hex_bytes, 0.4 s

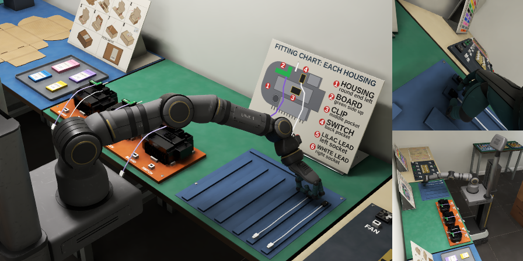R 313 1069 1286, 5 100 -5, 69 -7 -72, 11, tips 14 22 91, 14 57 92, 6 36 62. Base. Camera 1079, -1 55 84, 100 1 0

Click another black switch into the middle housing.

800800800800800800F5080C8397FA80C7B4801800800800800800800
